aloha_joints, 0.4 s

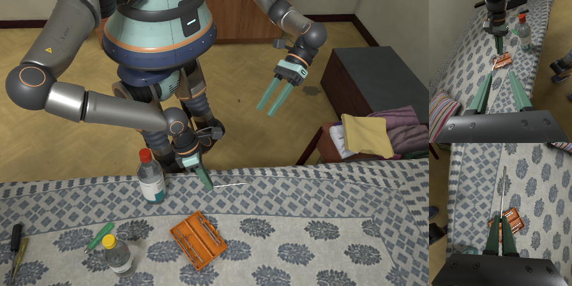R joints 69 64 -102 110 -131 48 17, 452 -272 186, 40 10 -91, 67 -71 22, 5. L joints 50 17 -48 86 83 -72 108, 470 -59 334, -3 -77 -64, -89 32 -34, 39. Torso joints 379. Camera 730 -609 896, -39 50 -77, 76 64 3
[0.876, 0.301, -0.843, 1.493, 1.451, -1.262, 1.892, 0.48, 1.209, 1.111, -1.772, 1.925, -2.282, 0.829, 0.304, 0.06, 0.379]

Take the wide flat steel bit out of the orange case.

[0.904, 0.102, -0.980, 1.298, 1.221, -1.125, 1.887, 0.37, 1.371, 1.089, -1.799, 1.935, -1.996, 0.803, -0.186, 0.00, 0.378]
